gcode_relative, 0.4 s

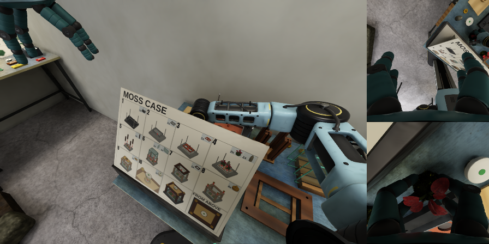R 468 -123 55, 1 0 -100, 97 25 1, 31, tips 19 -23 131, 19 24 131, -19 23 131, -19 -23 131. L 486 215 481, 0 0 -100, 0 -100 0, 112, tips 19 66 131, 19 -66 131, -19 -66 131, -19 66 131. Base. Head -8 48. Camera 133 -11 600, 66 -10 -74, -15 -99 0

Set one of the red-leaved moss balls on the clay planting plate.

T1 G91 G1 X6.4 Y-76.9 Z47.5 A0.1 B-0.3 C-20.9 S15.6
T1 M100 (index) 0.0 -2.0 -1.0
T1 M100 (middle) 0.0 -2.3 -0.9
T1 M100 (ring) 0.0 1.6 -1.2
T2 G91 G1 X-0.3 Y-0.3 Z0.1
